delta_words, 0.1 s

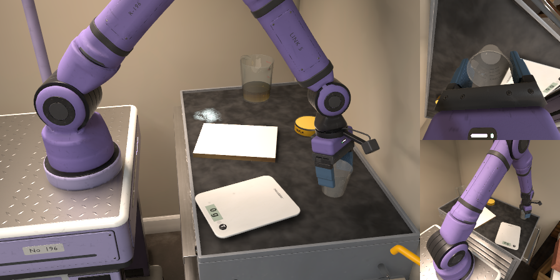R 267 601 818, 15 98 -14, -68 0 -73, 71. Camera 714, -2 52 85, 100 4 0

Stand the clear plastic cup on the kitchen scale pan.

R left 50 up 7 away 6 cw 3 close 3
